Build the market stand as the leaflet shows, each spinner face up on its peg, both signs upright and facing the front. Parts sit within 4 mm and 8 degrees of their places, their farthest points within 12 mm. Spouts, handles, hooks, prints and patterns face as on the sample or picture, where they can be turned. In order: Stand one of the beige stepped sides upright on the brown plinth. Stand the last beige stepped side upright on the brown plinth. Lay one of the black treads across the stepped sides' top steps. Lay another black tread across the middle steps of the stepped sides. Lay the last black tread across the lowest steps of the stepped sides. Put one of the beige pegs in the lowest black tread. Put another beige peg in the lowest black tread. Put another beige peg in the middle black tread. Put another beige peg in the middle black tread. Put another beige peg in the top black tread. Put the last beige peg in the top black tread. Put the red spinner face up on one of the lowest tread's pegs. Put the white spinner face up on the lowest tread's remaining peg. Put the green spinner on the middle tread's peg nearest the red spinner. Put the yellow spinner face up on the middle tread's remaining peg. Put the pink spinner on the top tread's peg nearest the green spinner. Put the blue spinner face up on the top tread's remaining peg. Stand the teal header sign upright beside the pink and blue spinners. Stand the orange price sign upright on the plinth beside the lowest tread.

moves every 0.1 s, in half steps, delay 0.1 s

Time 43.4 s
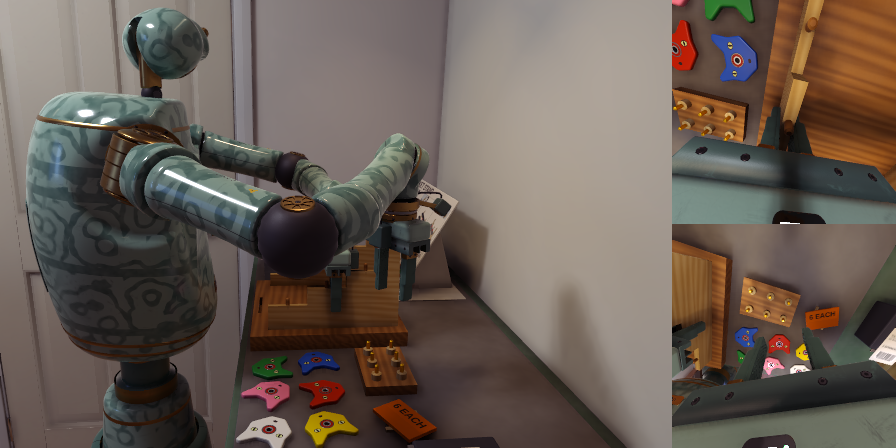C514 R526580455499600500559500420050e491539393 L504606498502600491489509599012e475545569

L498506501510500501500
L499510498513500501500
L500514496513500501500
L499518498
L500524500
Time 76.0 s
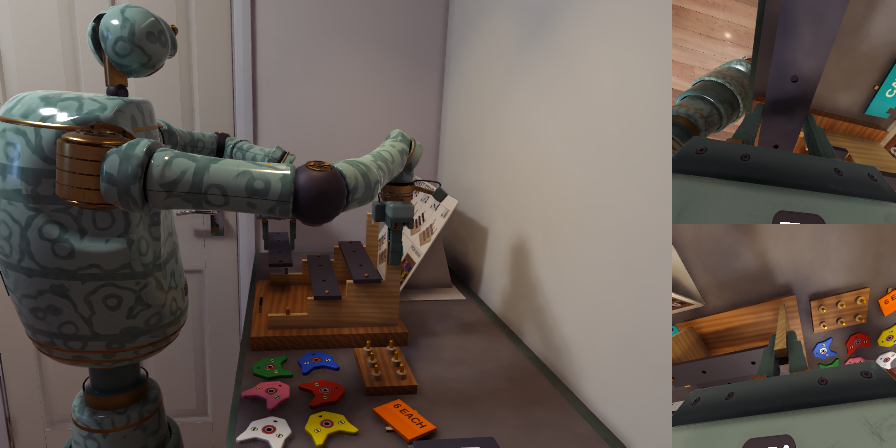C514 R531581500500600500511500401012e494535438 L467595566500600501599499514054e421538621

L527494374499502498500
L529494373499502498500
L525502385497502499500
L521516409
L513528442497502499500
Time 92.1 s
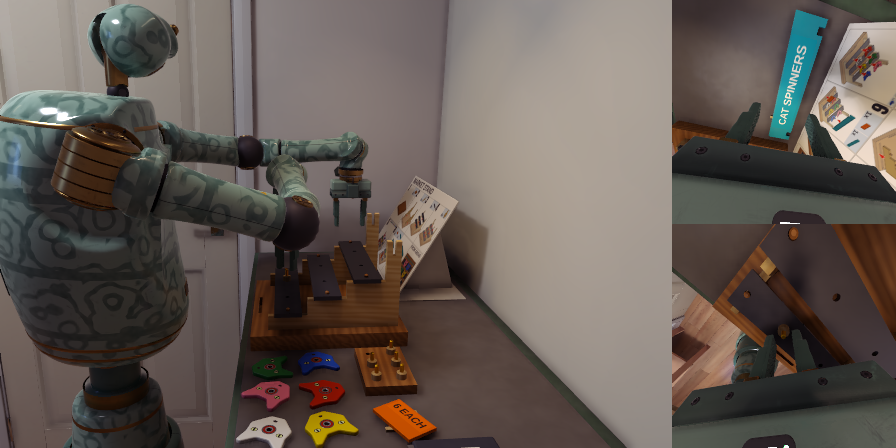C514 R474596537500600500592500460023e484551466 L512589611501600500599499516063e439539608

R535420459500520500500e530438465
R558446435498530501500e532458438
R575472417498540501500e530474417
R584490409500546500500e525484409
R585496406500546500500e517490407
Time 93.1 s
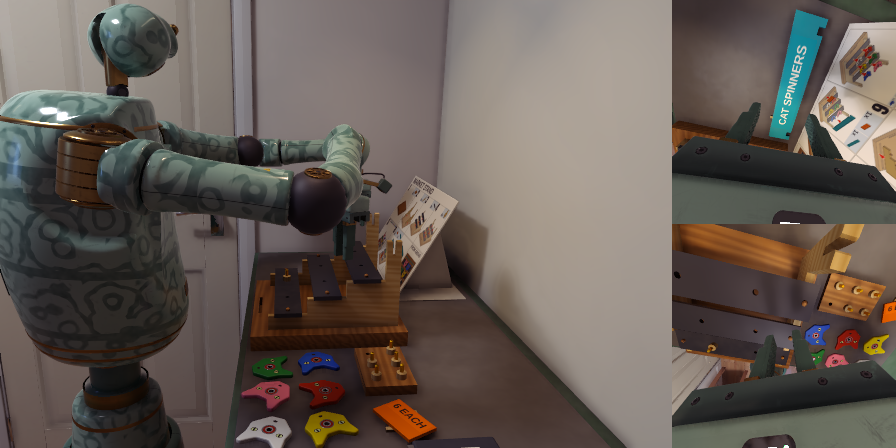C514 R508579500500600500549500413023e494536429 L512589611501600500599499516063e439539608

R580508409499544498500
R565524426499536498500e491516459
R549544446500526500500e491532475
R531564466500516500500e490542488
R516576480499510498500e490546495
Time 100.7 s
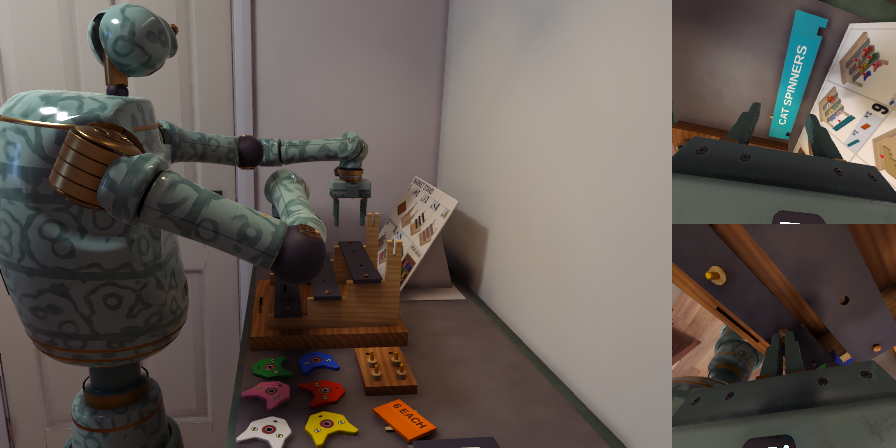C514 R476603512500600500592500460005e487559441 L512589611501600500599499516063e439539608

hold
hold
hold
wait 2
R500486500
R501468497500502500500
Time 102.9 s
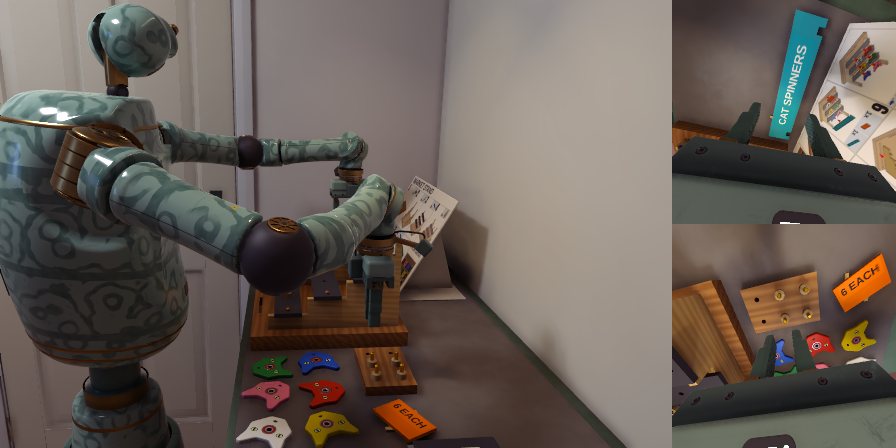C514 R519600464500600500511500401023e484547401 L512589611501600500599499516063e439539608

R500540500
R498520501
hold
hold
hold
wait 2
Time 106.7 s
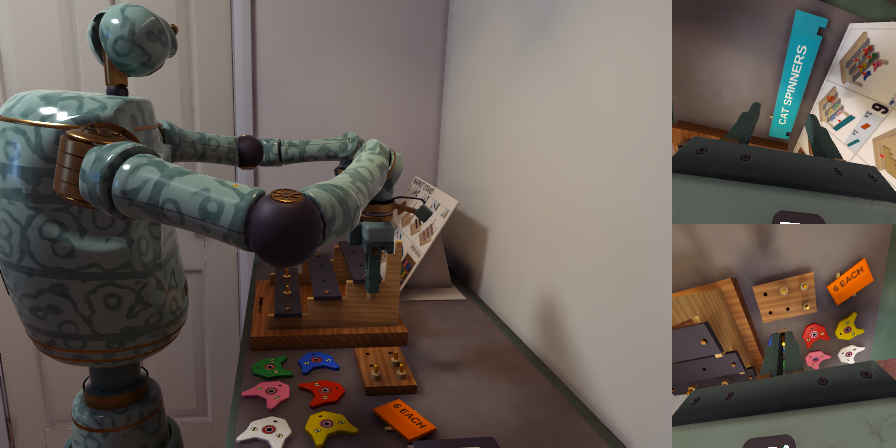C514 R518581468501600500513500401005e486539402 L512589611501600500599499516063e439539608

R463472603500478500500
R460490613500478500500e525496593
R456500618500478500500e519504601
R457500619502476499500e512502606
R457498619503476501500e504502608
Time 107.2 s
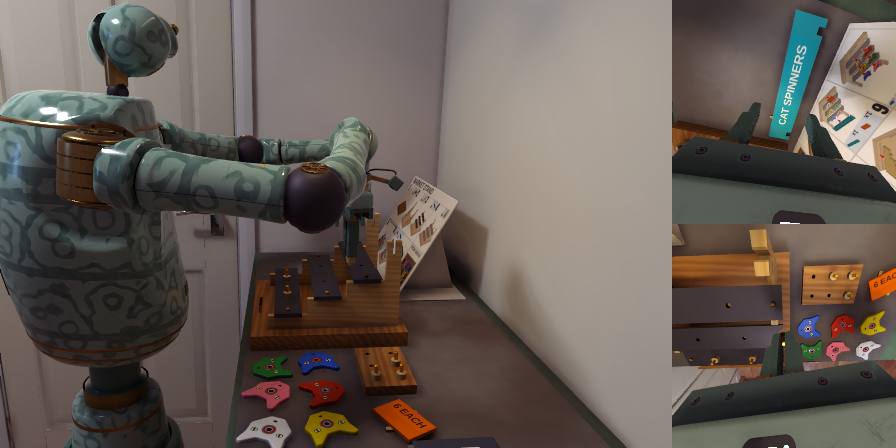C514 R508576496500600499533499406005e494533424 L512589611500600501599499516063e439539608

R456498618503476501500e497502611
R456500618502476499500e488504612
R459504615502476499500e478506611
R462516604502480499500e471516601
R468530589502482499500e468526584
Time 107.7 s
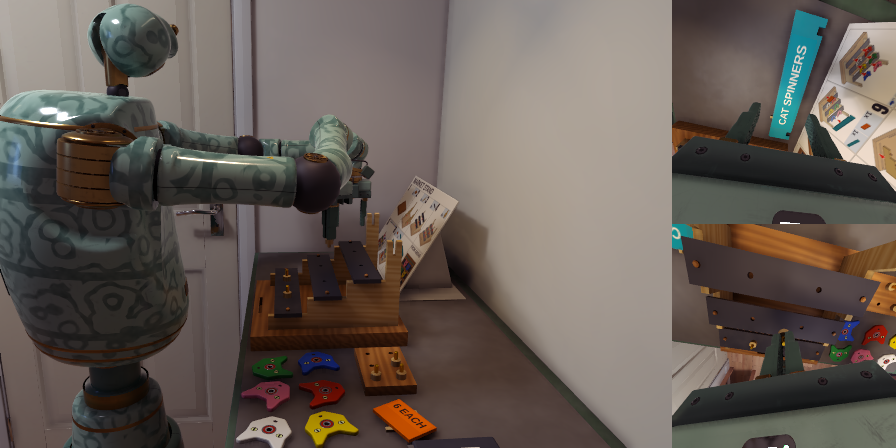C514 R497576527500600499553499415005e492533454 L512589611501600500599499516063e439539608

R477548562502488499500e471540559
R487558536502492499500
R493552516
R498538504
R500520500
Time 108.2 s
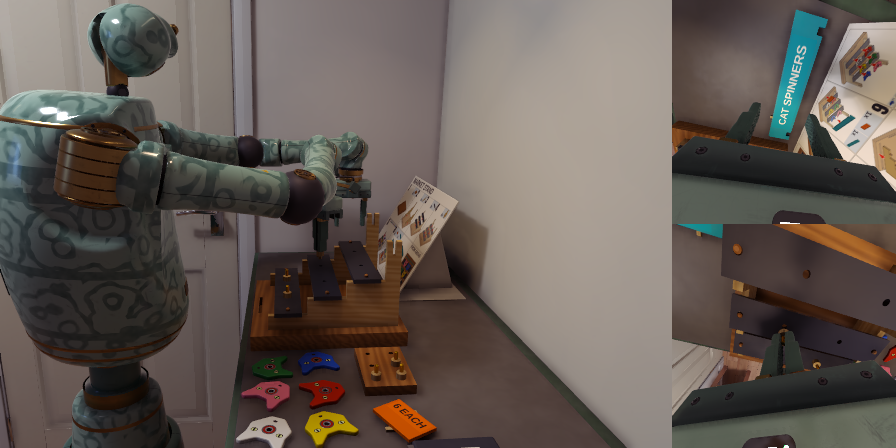C514 R493588540501600499560499420005e485542468 L512589611501600500599499516063e439539608

hold
hold
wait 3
R501498497
hold
hold
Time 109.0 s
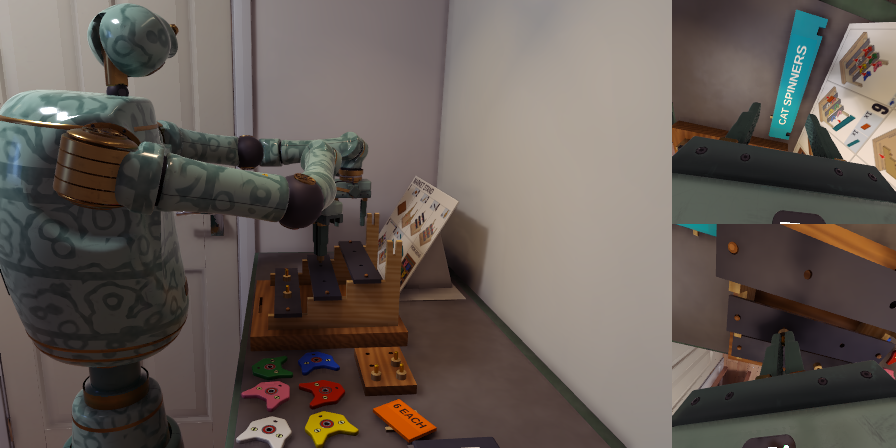C514 R493590539501600499559499420005e485544468 L512589611501600500599499516063e439539608

hold
R500504500
R499506498503500501500
R497508499
R497510499
R498516501
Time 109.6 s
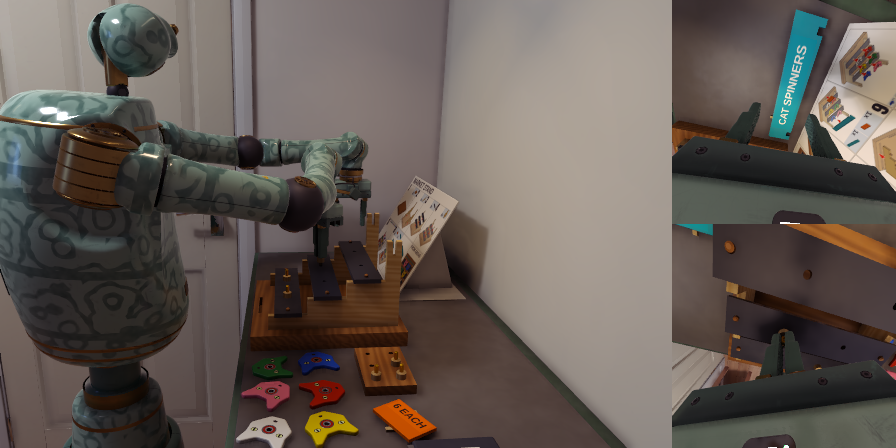C514 R493591539500600501559500420005e485545467 L512589611500600500599499516063e439539608

R500520500
R499524498
R498528497
hold
R499522498498500501500
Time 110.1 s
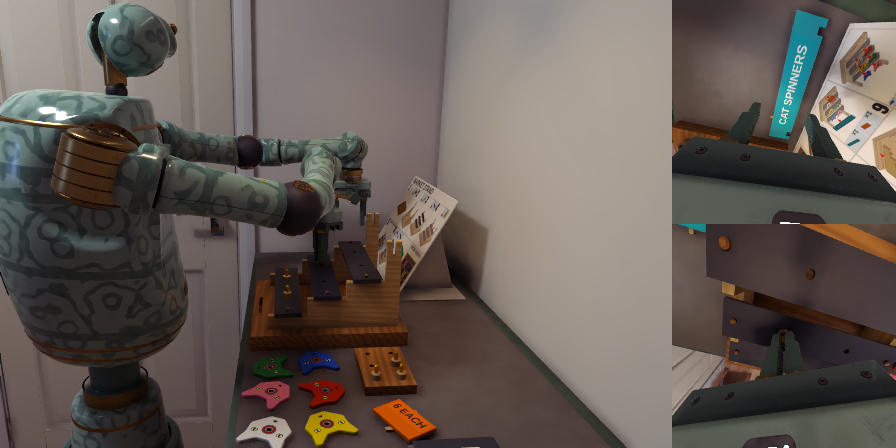C514 R493594539501600501559500420005e484547467 L512589611501600501599499516063e439539608

R499512498
R499504498
R499500498
hold
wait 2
R499500498500500500518
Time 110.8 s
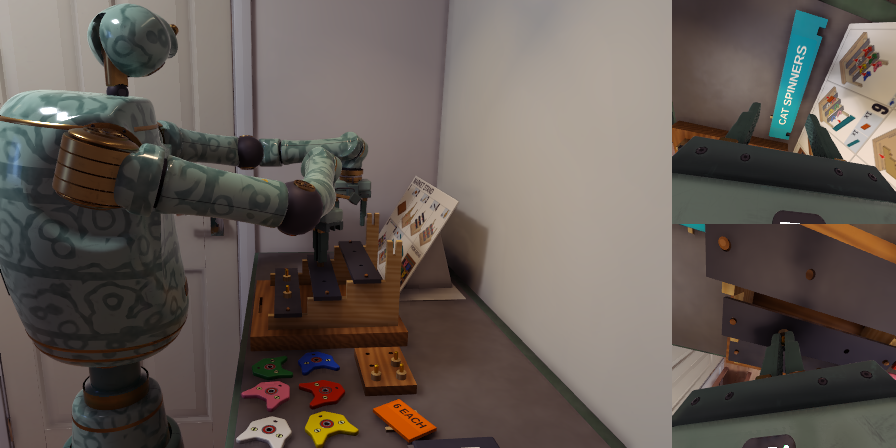C514 R493594539501600501559500420005e485547467 L512589611501600500599499516063e439539608

hold
hold
R498500501
hold
hold
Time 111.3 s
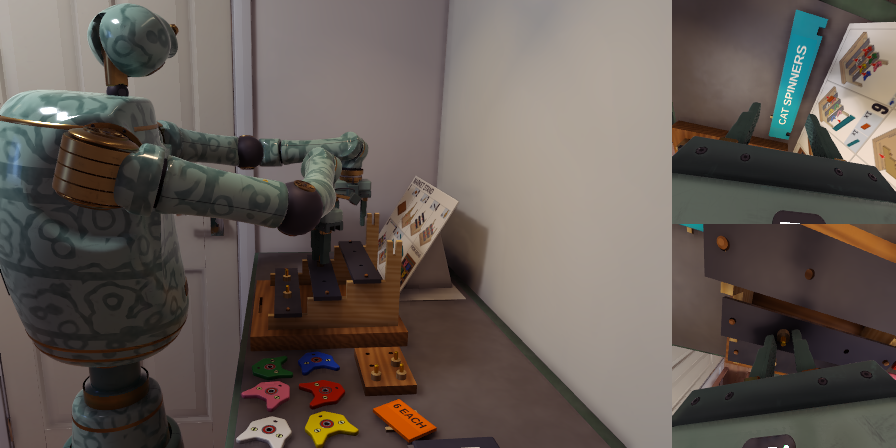C514 R493594539501600501559500420023e485547467 L512589611501600500599499516063e439539608

hold
R501484497
R501466494
R507446484500504500500
R515436467500508500500
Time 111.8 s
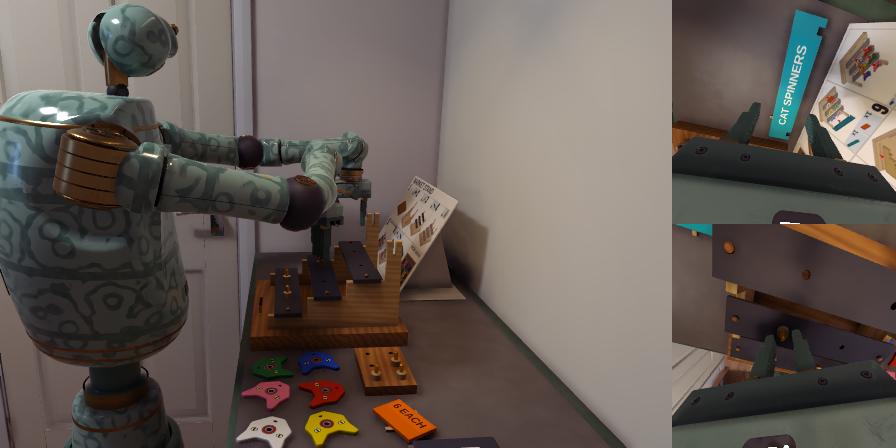C514 R493589539501600501559500419023e485544467 L512589611501600500599499516063e439539608

R532446438500512500500
R547464409498518501500e530480417
R556482389498522501500e527494400
R559494383498524501500e521500395
R559500383498524501500e513500393
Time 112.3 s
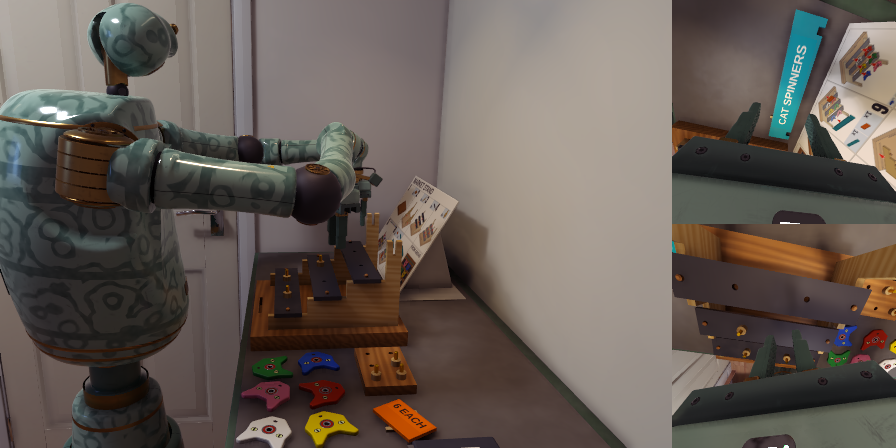C514 R504579518501600500547500412023e492537450 L512589611501600500599499516063e439539608

R560500382498524501500e505500395
R560500382498524501500e497498398
R559502380498524501500e492502408
R559502383498524501500
R558506386498524501500
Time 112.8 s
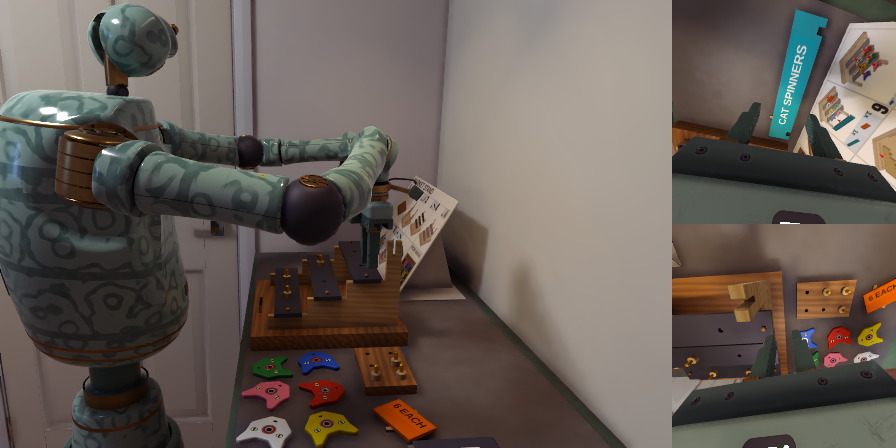C514 R520579487500600500526500403023e493537423 L512589611501600500599499516063e439539608

R549522401500520500500
R536542423500516500500
R523562450497510499500
R513576473497506499500
R505584490e486556500
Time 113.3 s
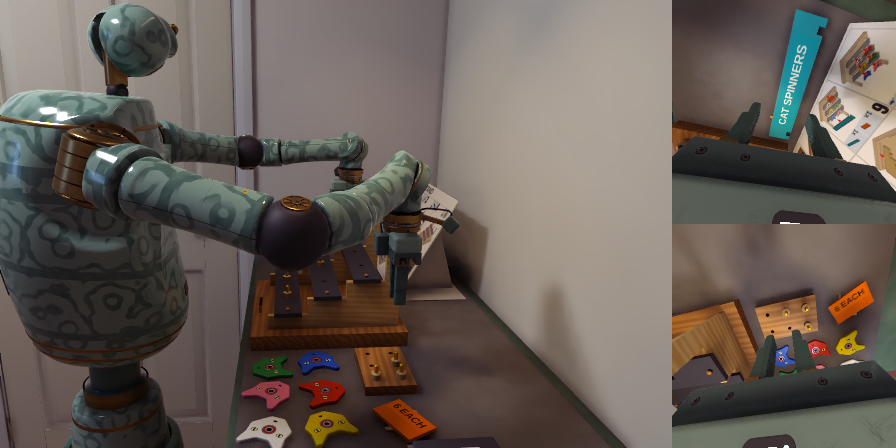C514 R530590466500600500512500401023e488542408 L512589611501600500599499516063e439539608

R501580497
R498564501
R498542501
R498520501
R498504501502500499500
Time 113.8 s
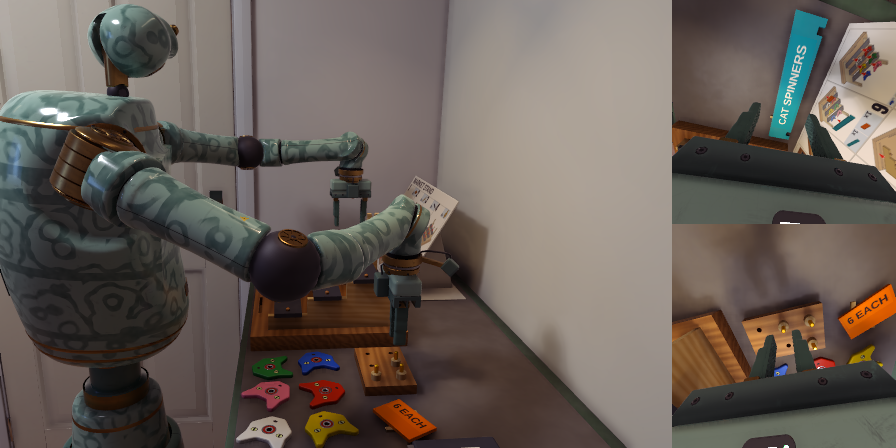C514 R530607465500600499511499401023e486553409 L512589611501600500599499516063e439539609

hold
hold
R499508498
R499520498
R499530498
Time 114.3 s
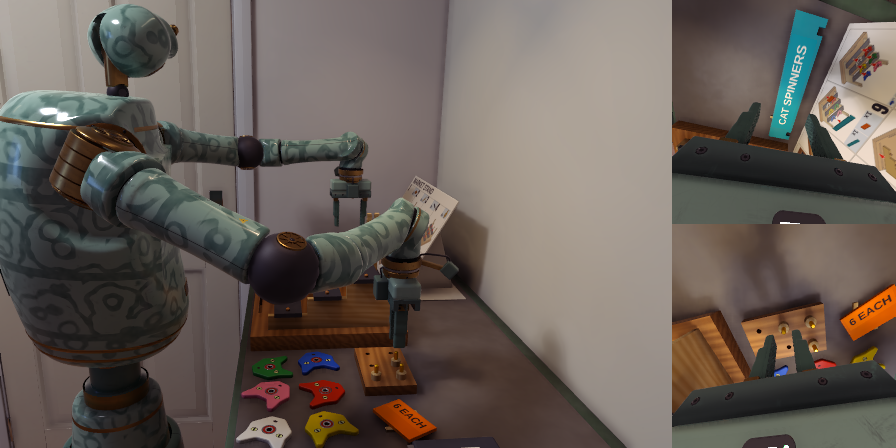C514 R530608465500600500511500401023e485554409 L512589611501600500599499516063e439539608

R500532500
R497530499
R498522501
hold
R500504500
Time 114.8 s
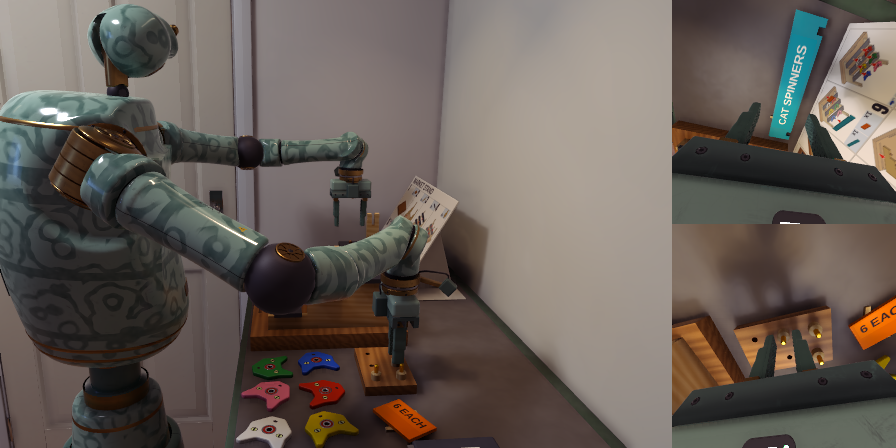C514 R530615465500600500511500401023e484557410 L512589611500600500599499516063e439539608

hold
hold
R497498499500500500477
hold
hold
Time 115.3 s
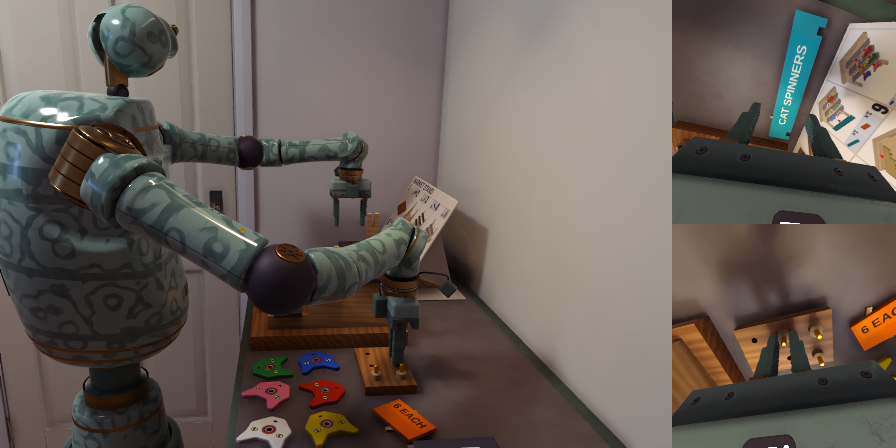C514 R530615465500600500511500401006e484558410 L512589611501600500599499516063e439539608

hold
R500498500
R500486500
R500468500
R499446498
R499426498
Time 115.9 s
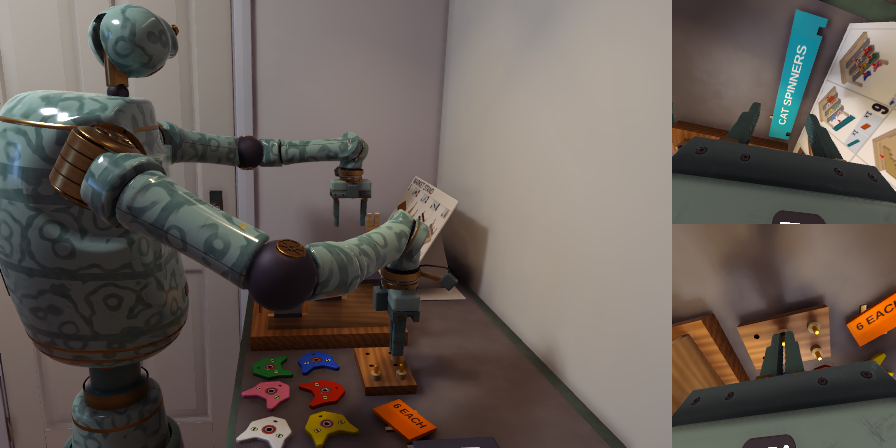C514 R530611465500600500511500401005e484556409 L512589611500600500599499516063e439539608

R500404500
R499386503
R490382514500492500500
R476392529498480501500
R456422558499464503500
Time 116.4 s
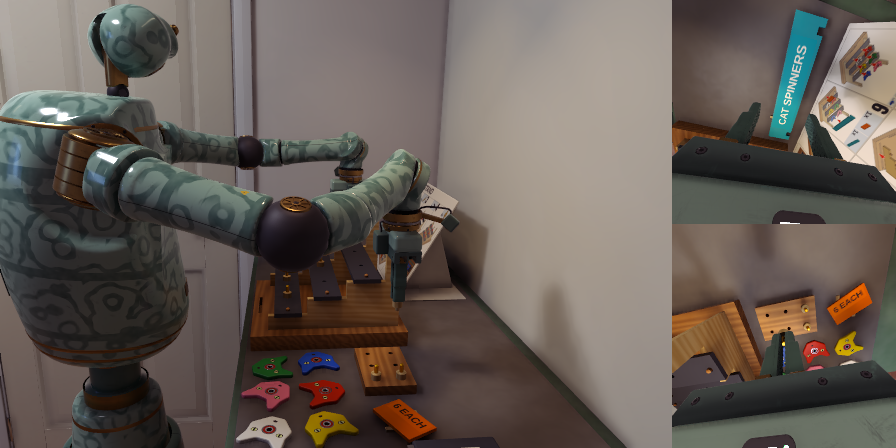C514 R529584467501600500515500401005e488542407 L512589611500600500599499516063e439539608

R440454585499448503500e518484550
R429480601500438500500e517506568
R422494606500434500500
R422500606500434500500
R424502605500434500500
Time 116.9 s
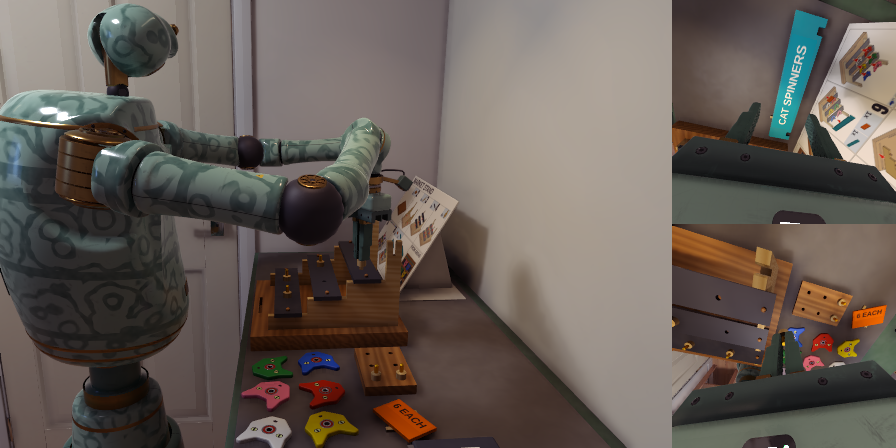C514 R512576491500600499562499421005e493537421 L512589611500600500599499516063e439539608

R430512599501440502500e499524585
R437526584501448502500e491540579
R455546559503462501500
R473558536502476499500
R486554516
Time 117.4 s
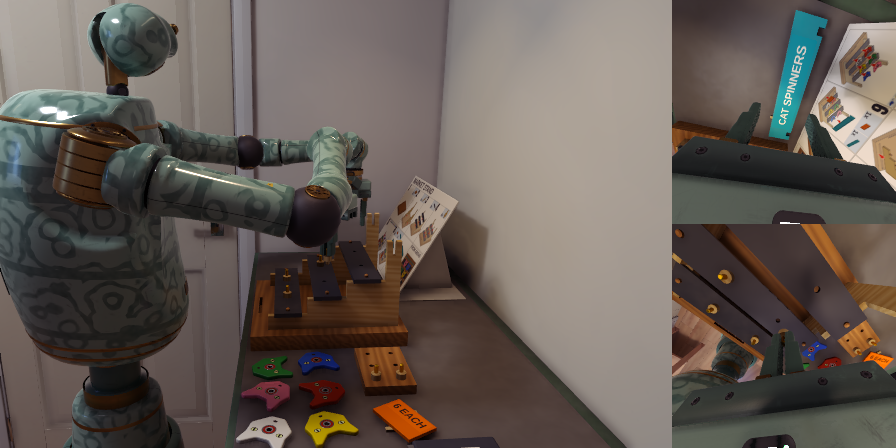C514 R497583512500600499591500458005e492544442 L512589611501600500599499516063e439539608

R494538506
R498520501500500500500
hold
hold
hold
R499502498502500499500
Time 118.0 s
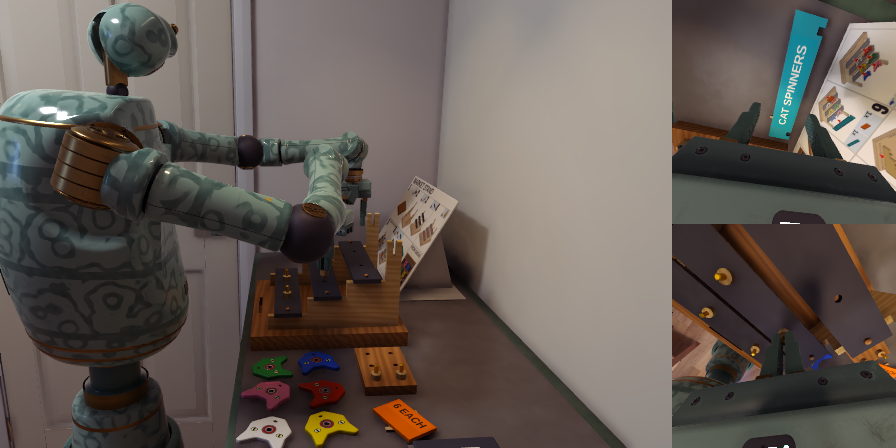C514 R496590514500600499592500460005e490551444 L512589611501600500599499516063e439539608

R499506498
R499508498
R499510498
R499514498
R499520498
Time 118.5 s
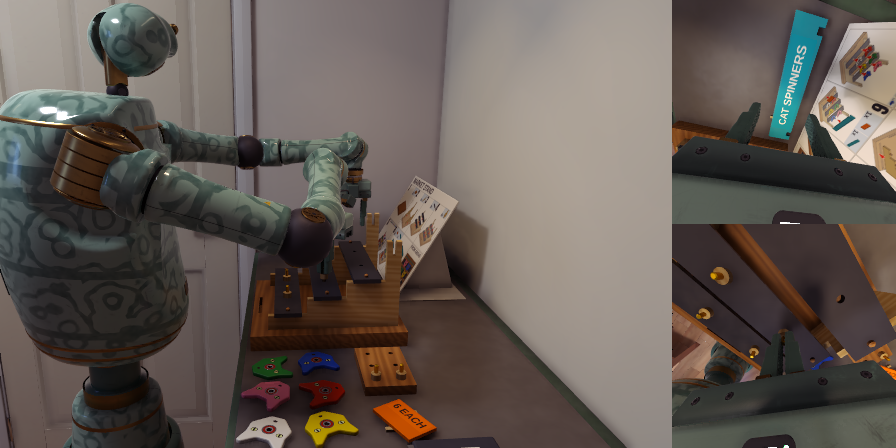C514 R496592514500600500592500460005e489553443 L512589611501600500599499516063e439539608

R499524498
R499526498e490526499
R499524498
R499522498
R499512498
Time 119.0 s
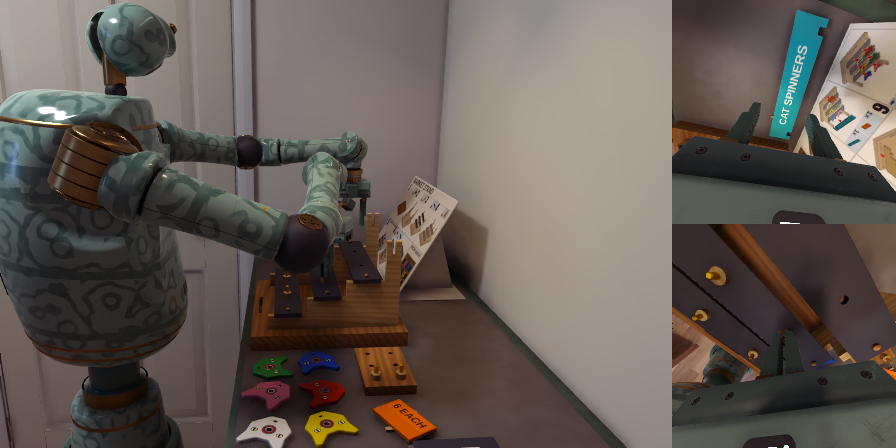C514 R496594514501600501592499460005e488556443 L511589611501600500599499516063e439539608

R499504498
R499502498
hold
hold
R500502500500500500518
hold
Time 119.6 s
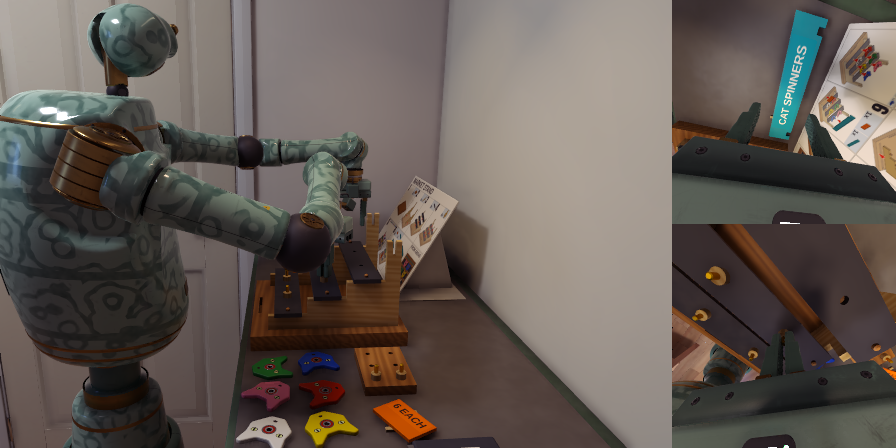C514 R496594514501600500592499460005e489555443 L512589611501600500599499516063e439539608

R497500499
R497498499
hold
hold
R500484500
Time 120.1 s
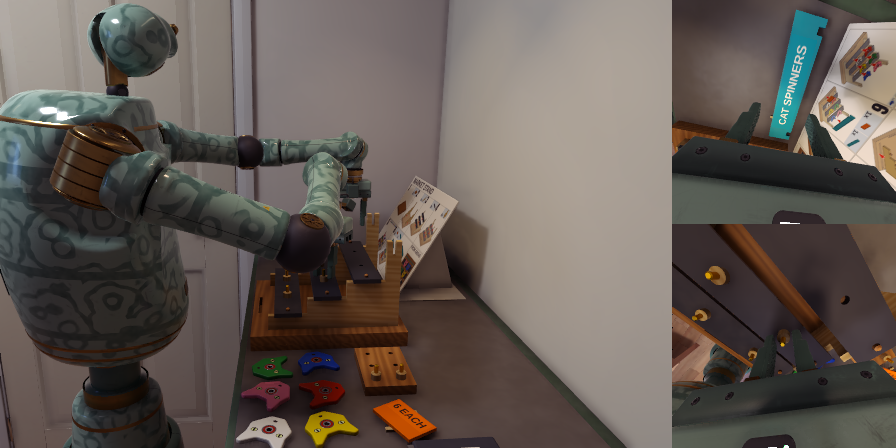C514 R496594514501600500592500460023e489555443 L512589611501600500599499516063e439539608

R502468496500502500500
R505448485500508500500
R510440468500516500500
R523446438500530500500e516454443
R538462410500544500500e509466416
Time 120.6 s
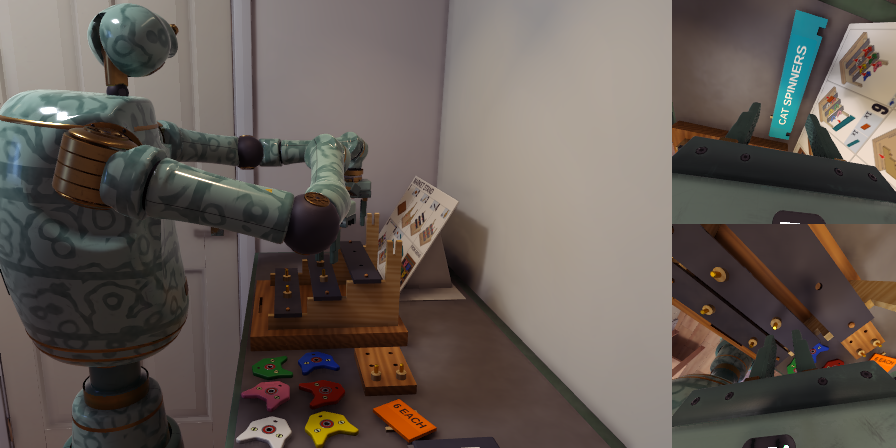C514 R498583509501600500588499452023e492547440 L512589611501600500599499516063e439539608

R545480391499552503500e500476398
R547494383499556503500e491482395
R547498380498558501500e483488397
R549500382497560499500
R549502382498560501500
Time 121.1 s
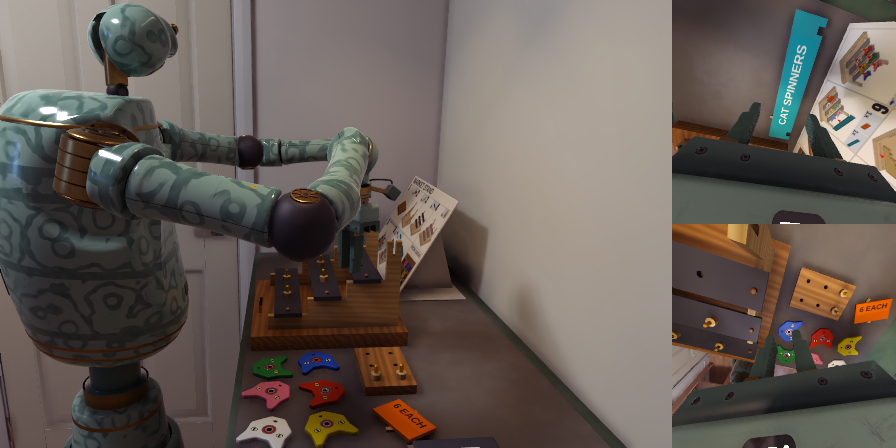C514 R510579480500600500554500416023e491541414 L512589611500600500599499516063e439539608

R546506386500556500500
R538524403500546500500
R528544428500534500500
R517564456497522499500e479538478
R508578476497512499500e483548492
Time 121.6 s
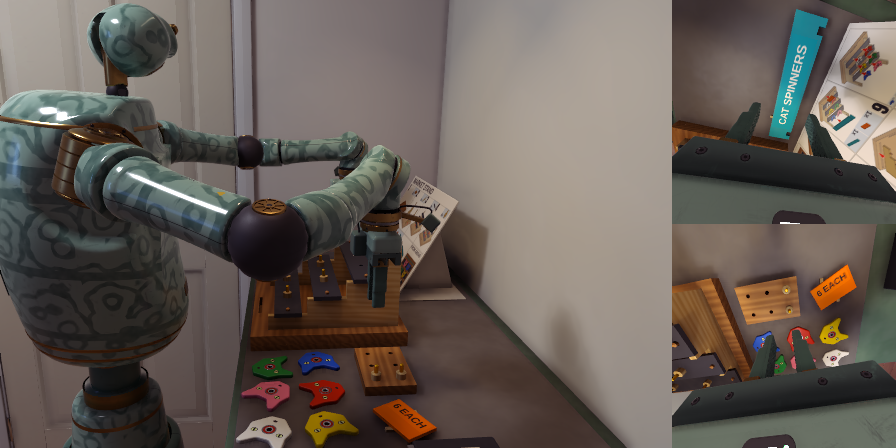C514 R520586455500600500515500401023e482540395 L512589611501600500599499516063e439539608

R504582491e485550498
R501578497
R499562498
R498540501
R498518501
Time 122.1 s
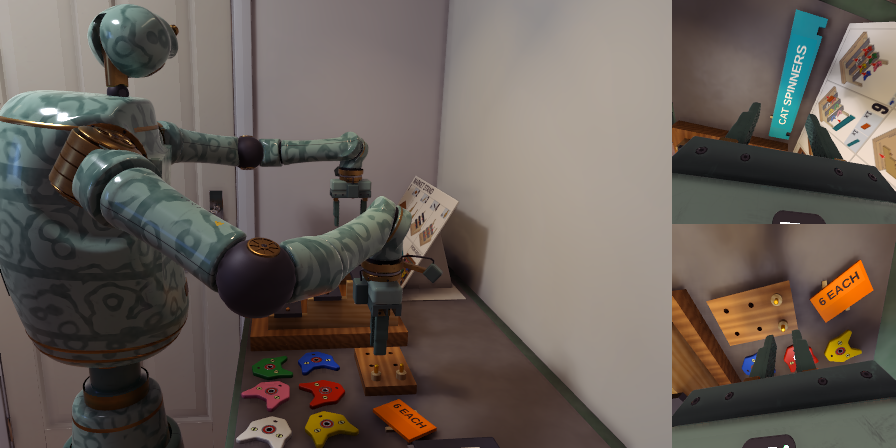C514 R521605453499600499512499401023e479552394 L512589611501600500599499516063e439539609

hold
hold
hold
R498508501
R498520501502502499500
R498528501
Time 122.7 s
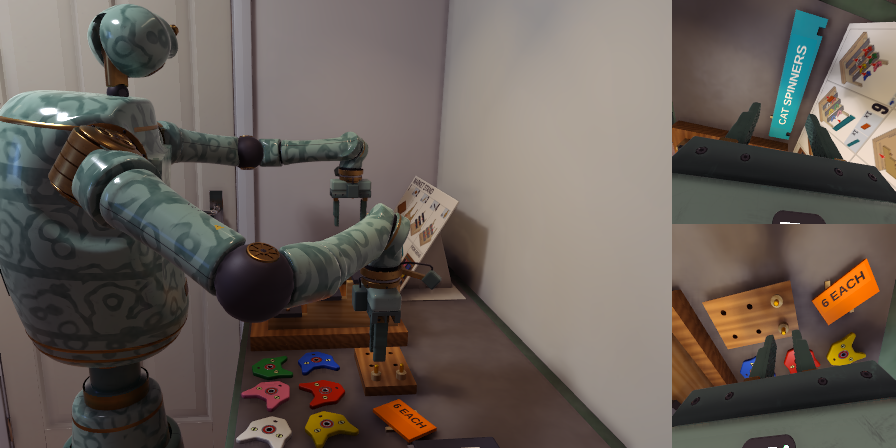C514 R521608453500600499512499401023e478553394 L512589611501600500599499516063e439539608

R499532498
R498528501
R498522501
R500512500
R499504498
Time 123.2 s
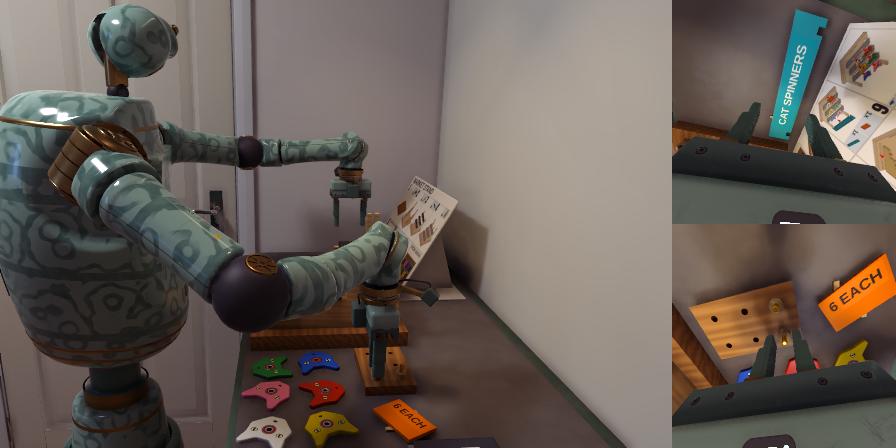C514 R521615453500600500511500401023e477557395 L512589611500600500599499516063e439539608

hold
hold
R499500498500500500477
hold
R500498500
hold
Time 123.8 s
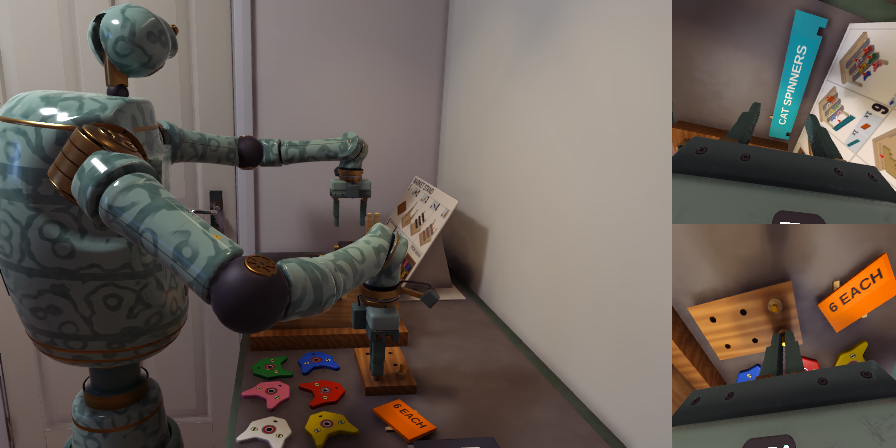C514 R521616453500600500511500401005e477557395 L512589611501600500599499516063e439539608

R498498501
R498484501
R500466500
R500446500
R500426500
R499402506
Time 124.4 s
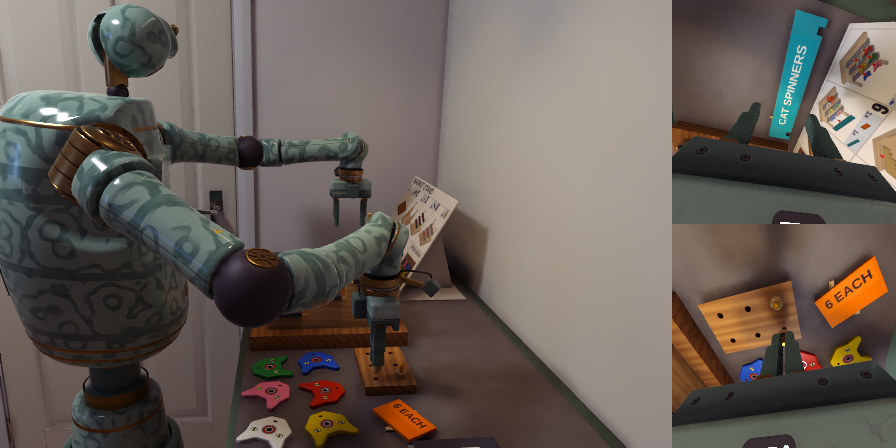C514 R521609453500600500511500401005e478554394 L512589611500600500599499516063e439539608

R498388515500498500500
R494398544500492500500
R491418576501486502500
R489448606498482501500e544476585
R489470625500478500500e543492605
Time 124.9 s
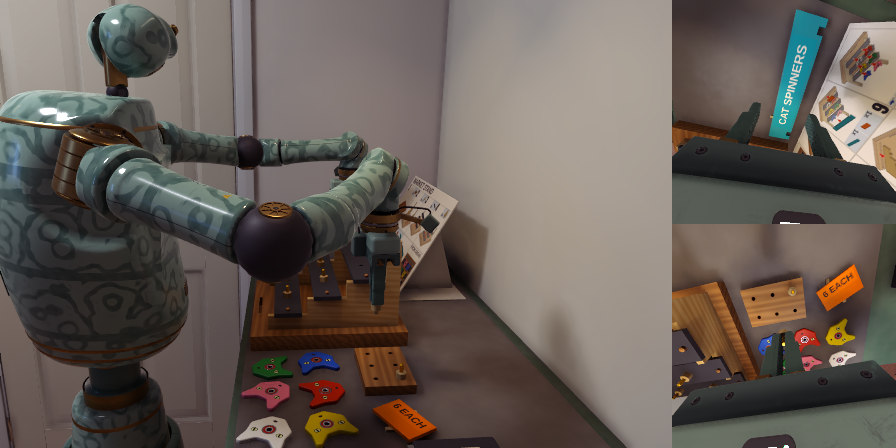C514 R520584462500600500516500401005e485541399 L512589611501600501599499516063e439539608

R486484632500478500500
R485486630502478499500
R488484631502478499500
R488486631502478499500e507494623
R486486632502478499500e496496628
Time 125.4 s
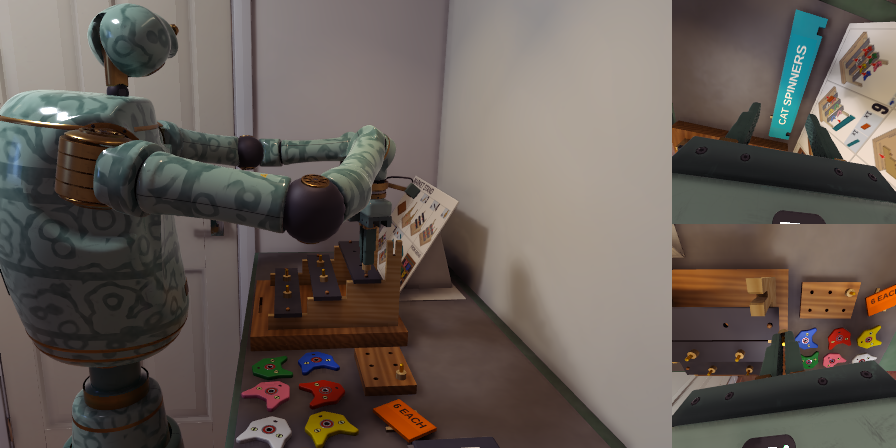C514 R517579496500600499535499407005e494537429 L512589611500600501599499516063e439539608

R486486632502476499500e484494628
R486486632502476499500e471488634
R488488628502478499500e457486634
R489504606502482496500
R491522579502486496500
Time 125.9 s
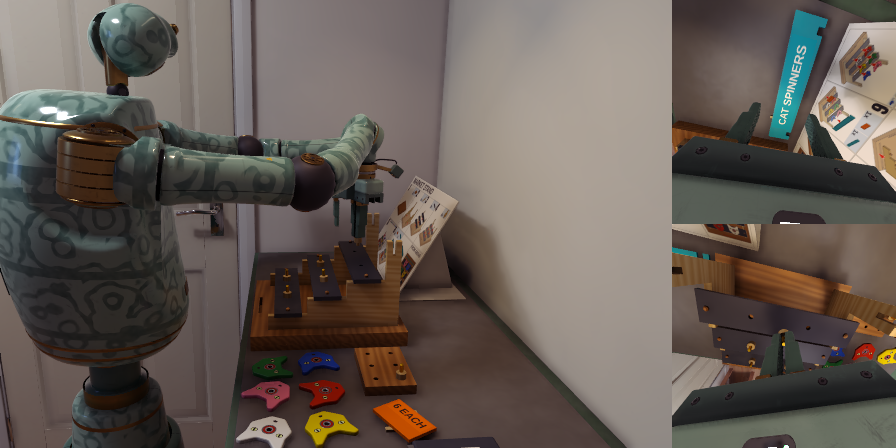C514 R514575530499600499554500416005e488534465 L512589611501600501599499516063e439539608

R496530543
R501532516
R502522503
hold
R499500498500500500500
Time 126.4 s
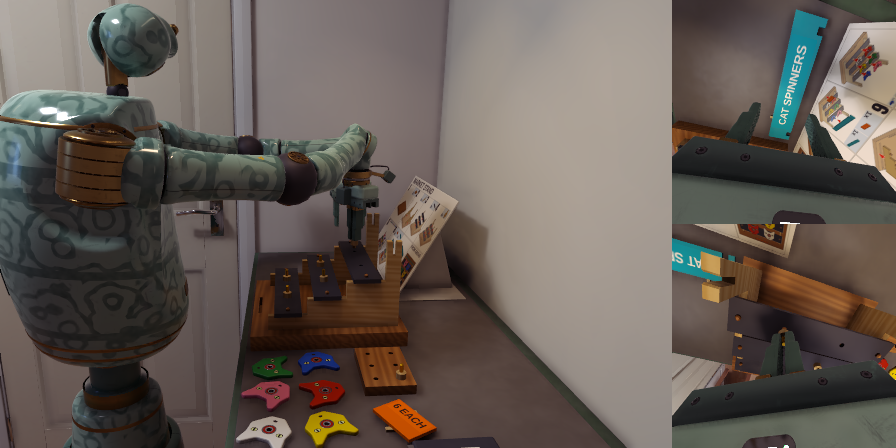C514 R513581542501600500559500419005e482536477 L512589611500600500599499516063e439539608

hold
hold
R499504498
R499506498
R499508498
R499510498
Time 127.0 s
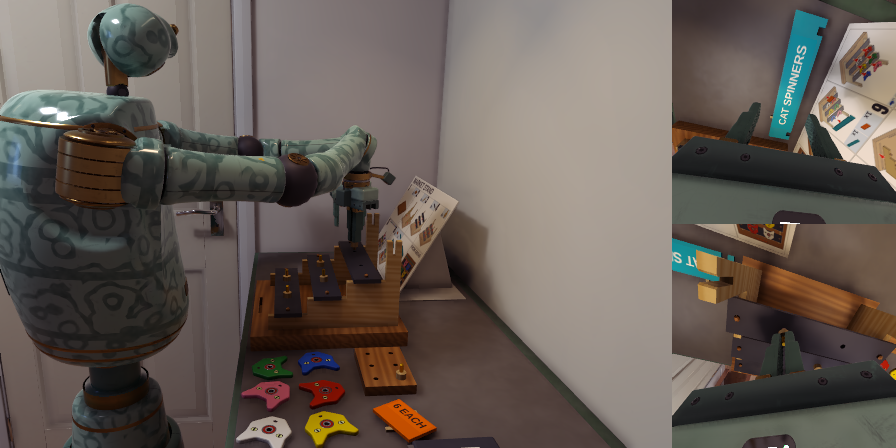C514 R513582542501600500559499419005e482536476 L512589611500600500599499516063e439539608

R500516500
R500520500
R499524498
R499524498
R499524498498500501500
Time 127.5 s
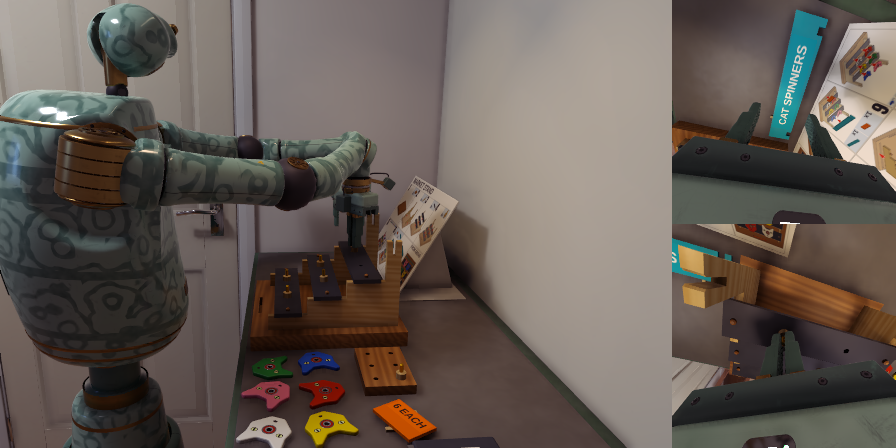C514 R513585542501600500559500419005e481538476 L512589611501600500599499516063e439539608

R499522498
R499512498
R499504498
R499502498
hold
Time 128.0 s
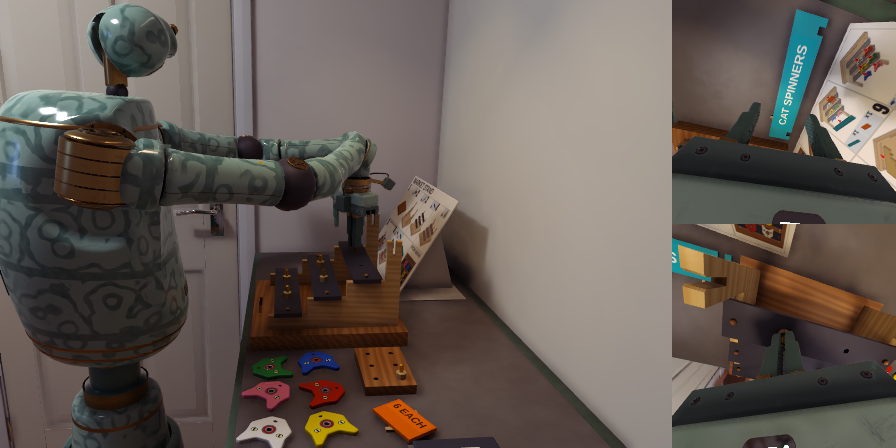C514 R513585542501600500559499419005e481538477 L512589611500600500599499516063e439539608

hold
hold
R500500500
hold
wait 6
R500500500500500500518
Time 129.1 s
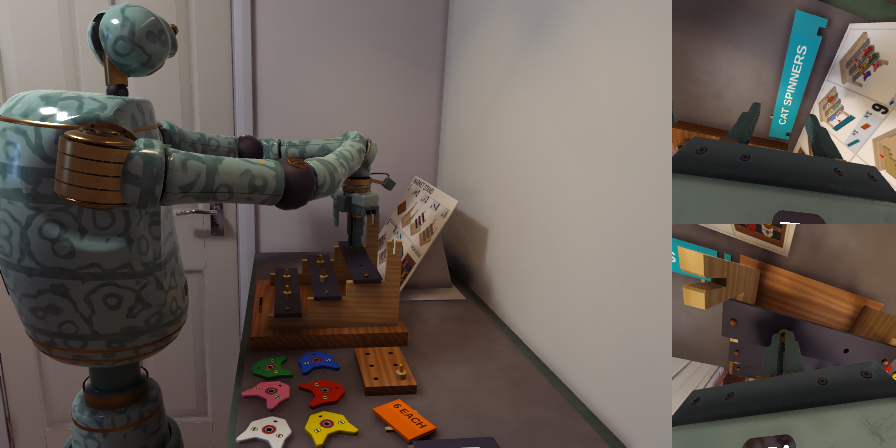C514 R513585542500600499559499419005e481538477 L512589611501600500599499516063e439539608

hold
hold
hold
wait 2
R499484498
R499468498
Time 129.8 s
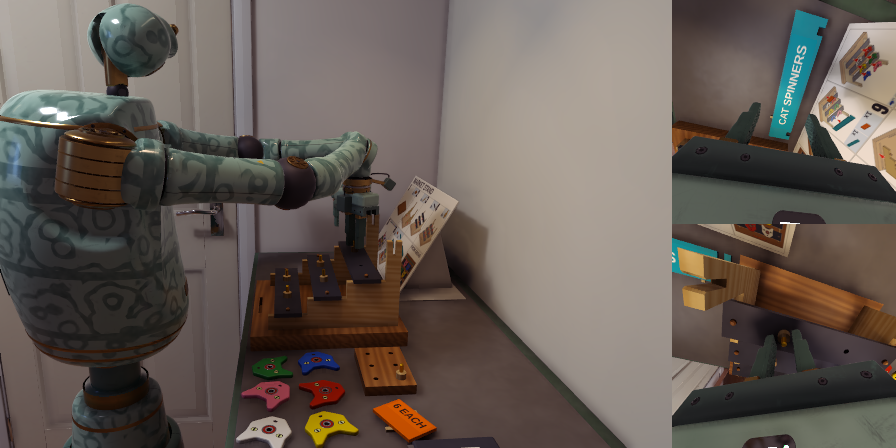C514 R513585542500600499559499419023e481538477 L512589611501600500599499516063e439539608

R500444496
R501428487500502500500
R507422462500506500500
R513430435500510500500
R521454406500516500500
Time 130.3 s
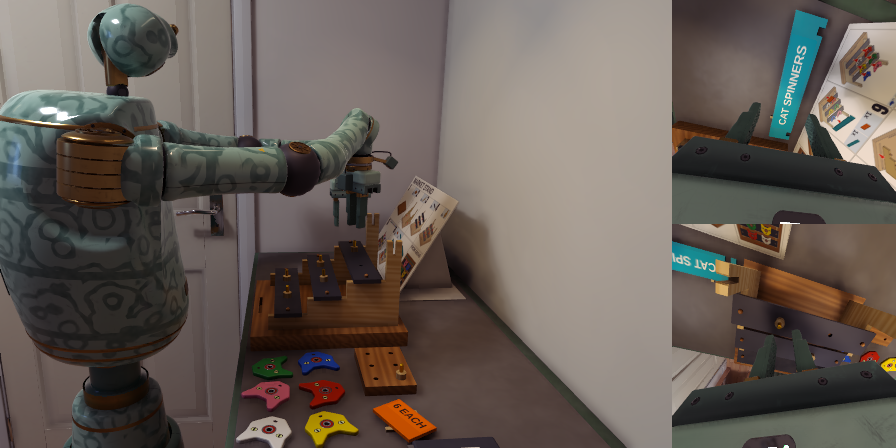C514 R514570538501600500558499418023e484530474 L512589611501600500599499516063e439539608

R526480387501520502500
R526496377499522503500
R525500375498522501500
R525500375498520501500e514504383
R524500374499520503500e505506388
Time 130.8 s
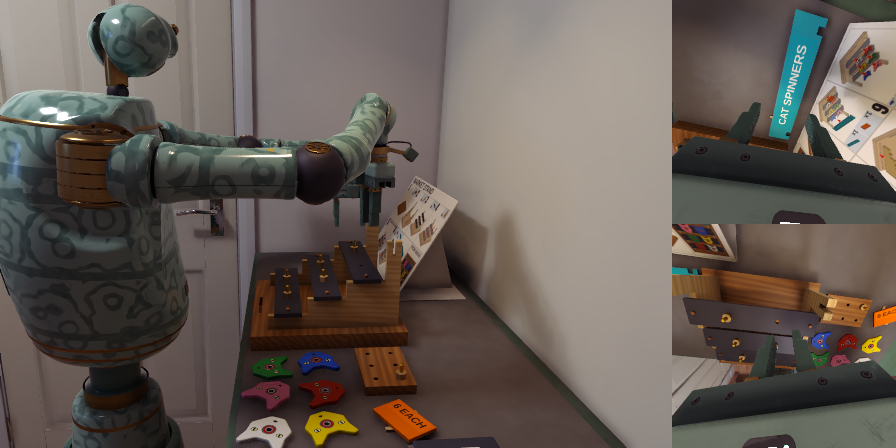C514 R520564510501600500543500410023e494528445 L512589611500600500599499516063e439539608

R527502374499522503500e497506393
R527502374498522501500
R525502375498522501500
R525504378498522501500
R523516386498520501500e474518422
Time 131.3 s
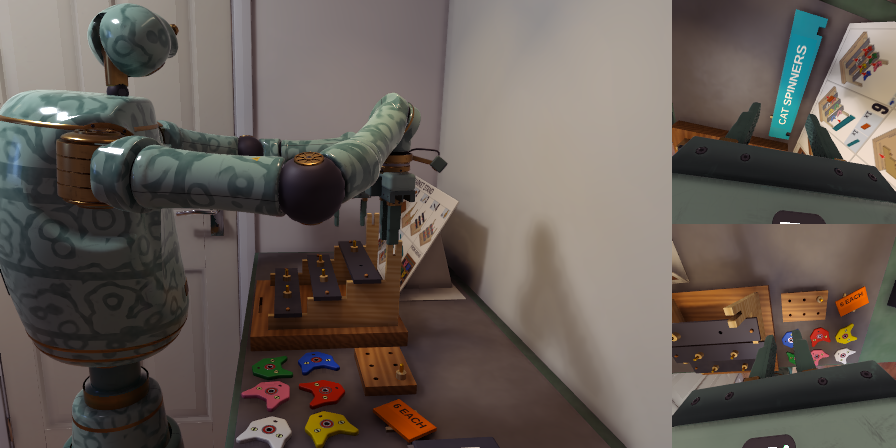C514 R527564477500600500525500403023e492529416 L512589611500600500599499516063e439539608

R519532403500516500500e476528435
R514550432500512500500e478536454
R508566457498508501500e483542473
R503576479e485550488
R500586493
